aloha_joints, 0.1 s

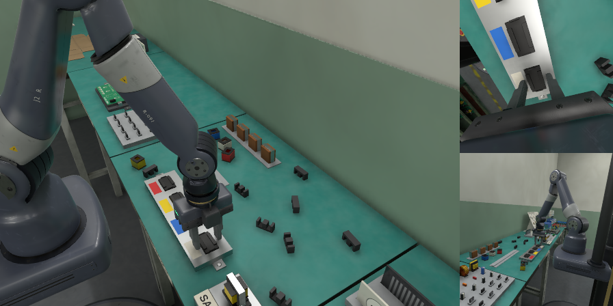R joints 27 38 114 1 28 -117, 355 -147 33, 0 1 -100, 100 -1 0, 41. Torso joints 508. Base. Camera 170 -627 618, 38 72 -58, 87 -49 -5
[0.467, 0.665, 1.992, 0.016, 0.493, -2.045, 0.37, 0.508, 0.000, 0.000, 0.000]

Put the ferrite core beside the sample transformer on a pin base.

[0.486, 0.608, 1.971, 0.013, 0.572, -2.079, 0.37, 0.508, 0.000, 0.000, 0.000]
